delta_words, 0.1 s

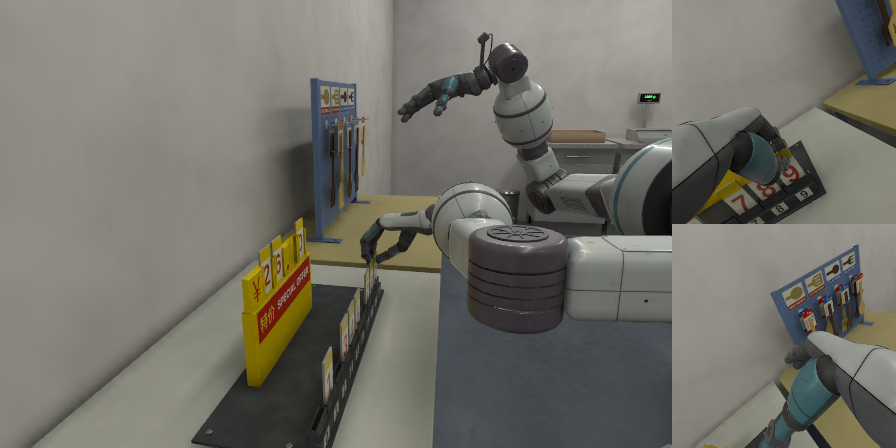R 227 37 1219, -70 58 -42, -48 5 88, 119, tips 21 -14 152, 30 130 154, 6 130 155. L 105 388 1030, -37 92 12, 88 39 -26, 0, tips 25 -65 147, 30 -82 156, 5 -82 155. Camera 482, -1 27 96, 100 2 0

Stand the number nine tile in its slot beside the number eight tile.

R right 0 L down 1 tipaway 0 open 33t495529509i500491500m500492500
